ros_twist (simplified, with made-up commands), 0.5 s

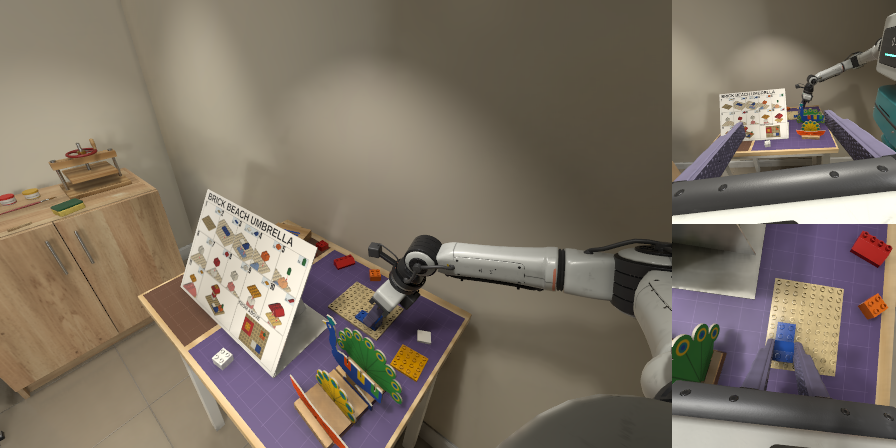R 484 -429 35, 36 8 -93, 21 -98 0, 31. L 378 272 377, 28 -95 -16, -96 -29 4, 128. Base. Head -37 32. Camera 141 -54 618, 68 -51 -53, -60 -80 0

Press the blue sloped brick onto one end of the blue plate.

right_twist: {linear: {x: -0.005, y: -0.005, z: -0.005}, angular: {x: 0.00, y: 0.00, z: 0.00}}
right_gripper: {position: 0.000}
left_twist: {linear: {x: 0.000, y: 0.000, z: 0.000}, angular: {x: 0.00, y: 0.00, z: 0.00}}
left_gripper: {position: 0.128}
cmd_vel: {linear: {x: 0.000, y: 0.000}, angular: {z: 0.000}}
head: {pan: 0.00, tilt: 0.00}
